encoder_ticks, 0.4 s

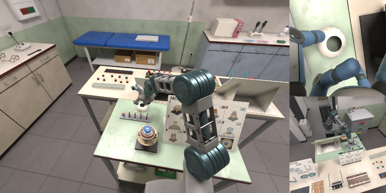R joints 4 -41 26 105 1 22 91, 628 293 93, 36 27 -89, 59 -80 0, 83, tips 0 -44 158, 126 0 136, 0 58 157, 24 0 99. Torso joints 577. Base. Camera 21 177 734, 71 12 -69, 17 -99 0
2091,1579,2345,3247,2055,2295,3079,83,0,-44,158,126,0,136,0,58,157,24,0,99,577,0,0,2048

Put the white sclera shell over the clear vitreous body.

2086,1586,2383,3237,2054,2268,3078,97,0,-58,157,126,0,136,0,59,158,24,0,99,577,0,0,2048
